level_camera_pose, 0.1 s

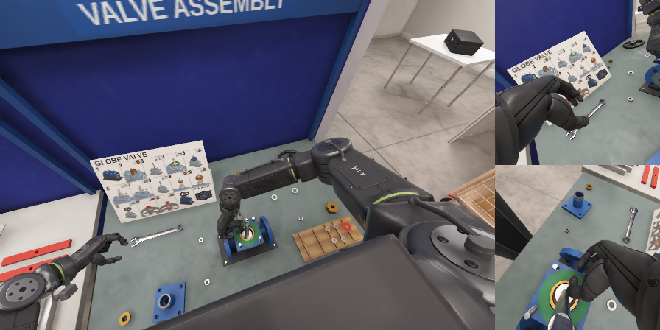R -41 670 191, 50 83 -23, -85 44 -28, 11, tips 14 23 91, 14 56 92, 5 37 58, -8 35 52, -19 35 46. L -385 600 127, 38 92 12, -3 14 -99, 26, tips 12 -19 104, 20 -58 105, 5 -59 105, -9 -34 55, -18 -33 50. Base. Head -18 53. Camera 802, 0 80 60, 100 0 0
R490667298550583477415544472011t500500500i500500500m500500500r500500500l500500500 L404650282538592512497514401026t500500500i500500500m500500500r500500500l500500500 B500500500 E500500

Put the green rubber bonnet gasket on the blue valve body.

R489657298551583477415544472011m500500502r500500501 L404650282538592512497514401027t500501500
